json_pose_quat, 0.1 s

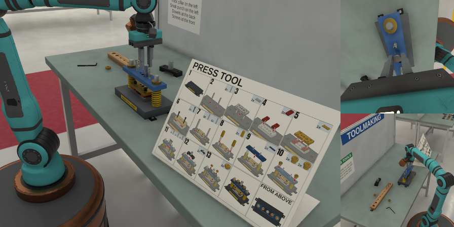R 294 -401 1034, 0 0 -100, -92 40 0, 21. Base. Camera -568 -1053 1418, 74 47 -48, 54 -84 3
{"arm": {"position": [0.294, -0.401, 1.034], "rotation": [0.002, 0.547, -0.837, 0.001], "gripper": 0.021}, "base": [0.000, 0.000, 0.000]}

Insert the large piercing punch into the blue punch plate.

{"arm": {"position": [0.295, -0.402, 1.026], "rotation": [0.002, 0.547, -0.837, 0.003], "gripper": 0.011}}
